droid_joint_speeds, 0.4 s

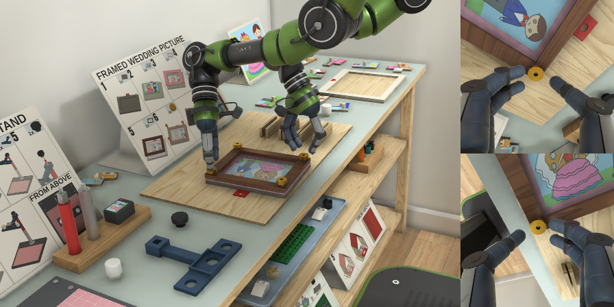R joints -43 13 65 34 -100 58, 338 105 72, -1 0 -100, 96 -27 -1, 31, tips 0 -24 145, 12 24 147, -12 24 147. L joints -4 17 59 -33 -99 -55, 518 252 72, 0 1 -100, -49 87 0, 32, tips 0 25 146, 12 -24 146, -12 -24 146. Torso joints 738. Base. Camera -168 1282 684, 47 -77 -44, -87 -49 -8

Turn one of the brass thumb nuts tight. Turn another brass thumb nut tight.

[-0.01, 0.01, -0.05, -0.02, 0.05, -0.03, 0.76, 0.000, 0.000, 0.000, 0.000, 0.000, 0.000, 0.000, 0.000, 0.000, 0.01, 0.03, -0.08, 0.02, 0.03, 0.01, 0.75, 0.000, 0.000, 0.000, 0.000, 0.000, 0.000, 0.000, 0.000, 0.000, 0.000, 0.000, 0.000, 0.000]
